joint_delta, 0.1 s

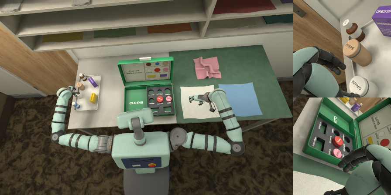R joints 117 134 -84 122 164 -89 -24, 367 -379 182, 0 0 -100, 46 89 0, 48, tips 13 9 104, 18 69 106, 3 70 105. L joints 20 92 12 93 96 -82 56, 552 543 102, 0 0 -100, -93 -37 0, 49, tips 13 -9 105, 18 -71 105, 3 -70 105. Torso joints 102. Base. Camera -11 -97 1209, 40 5 -92, -4 -100 -7

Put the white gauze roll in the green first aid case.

R499499497500498503498501t500500500i500500500m500500500 L497479492504472511498501t500500500i500500500 T501
